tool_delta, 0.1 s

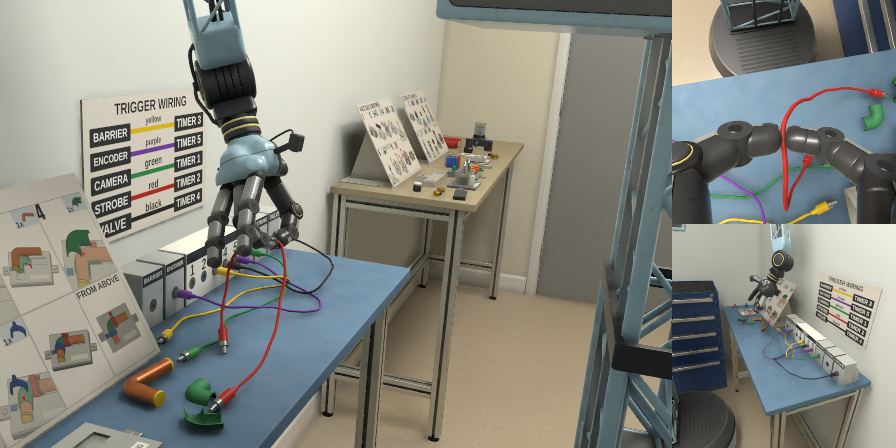R -72 323 1082, 35 88 -33, -55 -9 -83, 0, tips 0 -14 158, 30 111 168, 0 10 160, -30 110 168. Camera 1350, 2 25 97, 100 -6 0

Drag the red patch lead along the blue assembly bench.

R484464513501499499499t500502499i500500500m500495498
